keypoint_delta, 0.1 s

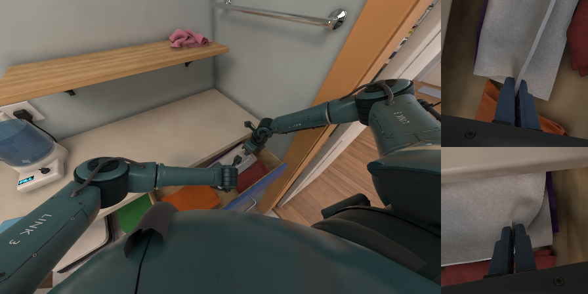R 135 574 466, -19 96 20, 73 1 68, 4. L -10 576 329, -16 86 49, 59 48 -65, 3. Base. Head -20 49. Camera 1398, 0 75 66, 100 0 0

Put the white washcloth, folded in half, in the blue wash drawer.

R500500500503499504496499497 L500500500497498503502502497 B500500500
